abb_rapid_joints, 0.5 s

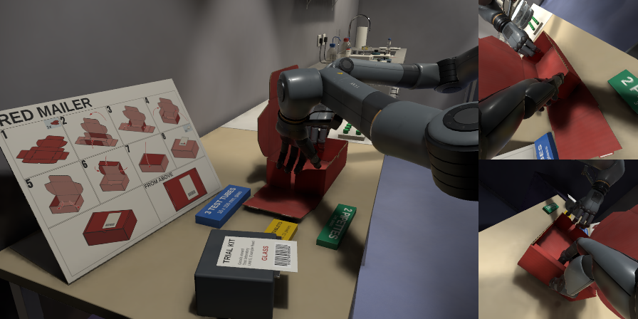R joints 34 49 -34 95 90 -71 -55, 561 -160 42, 3 5 -100, 6 100 5, 4, tips 17 29 124, 24 48 120, 6 50 69, -14 43 56. L joints 44 49 -49 104 69 -70 -36, 571 120 64, 18 24 -95, -9 97 23, 0, tips 67 -95 79, 27 -81 105, 6 -84 110, -16 -79 106. Torso joints 688. Base. Camera 354 868 404, 39 -85 -36, -91 -41 -1
T_ROB_R: MoveAbsJ [33.9,48.7,-33.7,94.5,90.2,-71.2,-55.5], vmax, fine, tool0;
T_ROB_R: g_MoveTo 4.1;
T_ROB_R: Set_thumb [16.8,28.8,123.7];
T_ROB_R: Set_index [23.7,48.4,119.8];
T_ROB_R: Set_middle [5.6,50.4,69.5];
T_ROB_R: Set_ring [-13.6,43.4,56.2];
T_ROB_L: MoveAbsJ [44.2,49.0,-48.8,104.3,69.5,-69.6,-35.8], vmax, fine, tool0;
T_ROB_L: g_MoveTo 0.0;
T_ROB_L: Set_thumb [67.0,-94.5,79.2];
T_ROB_L: Set_index [27.2,-80.7,104.7];
T_ROB_L: Set_middle [5.6,-84.1,110.1];
T_ROB_L: Set_ring [-15.8,-79.0,105.6];
Set_torso [687.7];
Set_base [0.0,0.0,0.0];

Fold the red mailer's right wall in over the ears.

T_ROB_R: MoveAbsJ [34.2,47.7,-34.1,91.9,90.8,-72.2,-55.9], vmax, fine, tool0;
T_ROB_R: g_MoveTo 0.0;
T_ROB_R: Set_thumb [20.8,62.5,109.9];
T_ROB_R: Set_index [22.7,33.8,111.1];
T_ROB_R: Set_middle [5.6,48.4,68.5];
T_ROB_R: Set_ring [-13.6,43.0,56.5];
T_ROB_L: MoveAbsJ [44.6,48.4,-50.0,103.5,68.7,-70.1,-36.0], vmax, fine, tool0;
T_ROB_L: Set_thumb [68.1,-94.7,79.4];
T_ROB_L: Set_index [27.2,-83.0,105.5];
T_ROB_L: Set_middle [5.6,-84.6,110.1];
T_ROB_L: Set_ring [-16.1,-79.1,105.6];
Set_torso [686.8];
